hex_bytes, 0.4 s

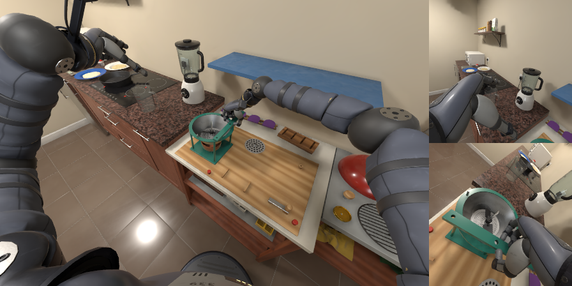R 78 425 520, 3 100 -3, -79 4 61, 10, tips 17 28 107, 18 62 109, 7 45 63, -10 43 56, -22 42 51. L -233 133 452, 40 63 66, 62 34 -70, 96, tips 15 12 123, 21 -106 124, 4 -106 125, -13 -107 122, -28 -104 102. Base. Camera 1483, 0 73 69, 100 0 0

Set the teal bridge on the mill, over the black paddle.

8CCBB07C17FB7F5819FFF800800800800800800800800800800800800800800800800800800800800800000800800800800800800800800800800800800800800800800800800
